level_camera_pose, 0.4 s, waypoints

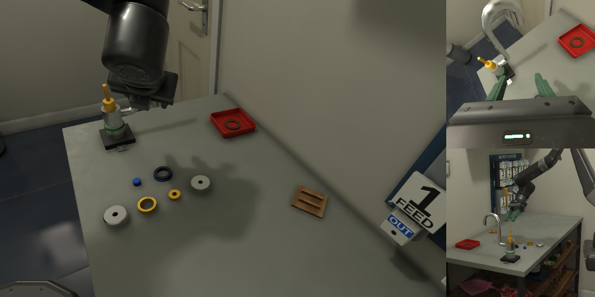R -138 298 487, -16 74 65, 98 20 1, 58. Base. Camera 481, 5 66 75, 100 -7 0
R465574372484574565598520501058 B500500500

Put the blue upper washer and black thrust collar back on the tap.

R470579364500592540587520454058
